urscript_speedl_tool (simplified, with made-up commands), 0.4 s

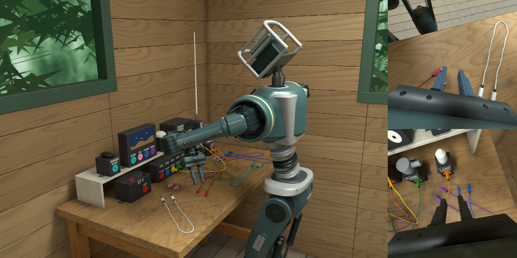R 213 578 2035, -42 86 27, 54 0 84, 27. L 3 657 1507, 23 86 -45, -89 0 -45, 27. Base. Camera 1559, -1 26 97, 100 3 0

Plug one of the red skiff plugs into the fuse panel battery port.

right: speedl(in_tool([0.000, 0.000, 0.000, 0.00, 0.00, 0.00]), a=5)
right: rq_move(193)
left: speedl(in_tool([-0.027, -0.071, 0.010, -0.58, 0.00, 1.02]), a=5)
left: rq_move(193)
set_base([0.000, 0.000, 0.000])
